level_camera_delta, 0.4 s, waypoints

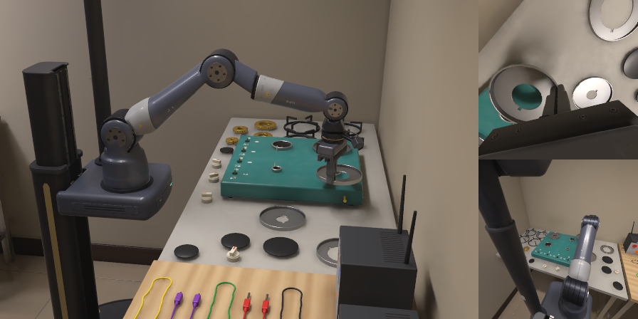R 266 688 1504, 0 100 0, -50 0 -86, 2. Base. Camera 1650, 0 38 92, 100 0 0

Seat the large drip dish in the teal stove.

R515493555500450501498
